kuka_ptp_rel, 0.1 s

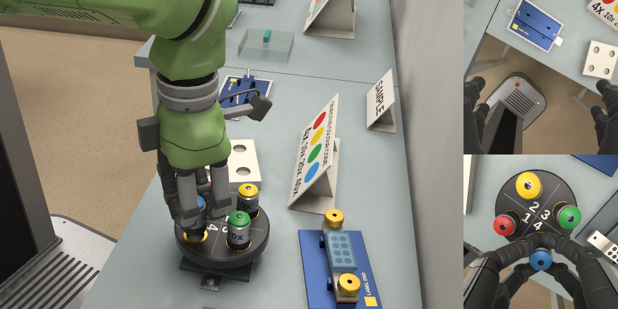R joints -8 14 47 32 143 113 -173, 588 -123 91, 1 0 -100, 81 -59 0, 0, tips 19 -5 146, 18 6 146, -18 6 146, -18 -6 146. L joints 0 -55 63 118 120 148 -106, 326 199 222, 22 0 -98, 69 -71 15, 126, tips 18 74 147, 18 -74 147, -18 -74 147, -18 74 147. Torso joints 792. Camera 827 -467 481, -39 70 -60, 87 49 2

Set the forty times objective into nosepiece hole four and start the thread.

R: PTP_REL {A1 -0.11, A2 0.21, A3 -0.43, A4 -0.05, A5 0.20, A6 -0.39, A7 0.31}
